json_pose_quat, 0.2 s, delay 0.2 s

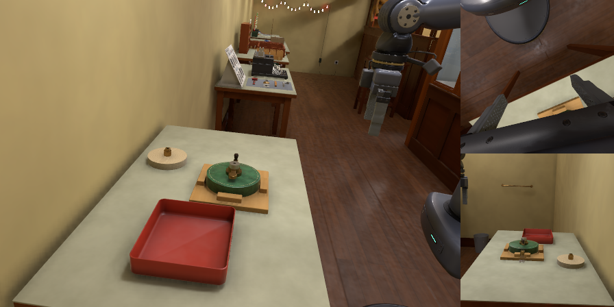R 382 75 225, 0 0 -100, 0 100 0, 110. Base. Camera 504 848 440, 23 -88 -41, -95 -29 8
{"arm": {"position": [0.382, 0.075, 0.225], "rotation": [0.000, 0.000, -1.000, 0.000], "gripper": 0.110}, "base": [0.000, 0.000, 0.000]}

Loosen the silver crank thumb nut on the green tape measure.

{"arm": {"position": [0.379, 0.075, 0.225]}, "base": [0.010, -0.002, 0.000]}
